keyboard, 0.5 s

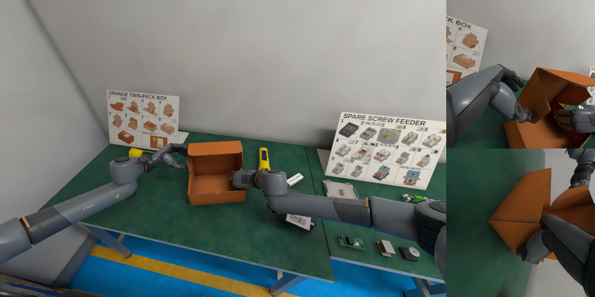R 82 608 448, 9 74 67, -100 5 7, 4, tips 13 38 121, 24 57 123, 6 60 123, -14 61 121. L -148 487 464, 85 52 7, -2 17 -99, 56, tips 17 -9 123, 27 -81 125, 6 -82 125, -16 -82 121. Base. Head 9 43. Camera 1443, 0 68 73, 100 0 0

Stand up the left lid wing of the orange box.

R> x4 L> d20 r3 w17 k7 x9 thumb 0 -6 0 index 0 4 0 middle 0 4 0 ring 0 4 0
